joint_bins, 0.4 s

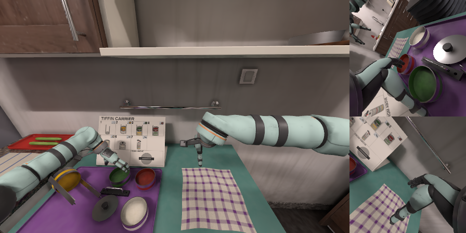R joints 107 54 -81 110 -139 94 -125, 526 -71 246, 0 0 -100, 100 0 0, 81, tips 13 -10 103, 18 89 104, 3 90 105. L joints 65 59 -47 60 146 -103 -67, 571 313 99, 15 -4 -99, 27 96 0, 81, tips 13 24 96, 18 -102 96, 3 -102 97. Torso joints 222. Base. Camera 171 5 578, 90 4 -43, 4 -100 -1

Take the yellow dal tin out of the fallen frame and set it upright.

128 128 128 128 128 128 128 255 128 128 128 128 128 128 128 128 128 149 125 107 122 116 91 138 255 128 128 128 128 128 128 128 128 128 128 128 128 128
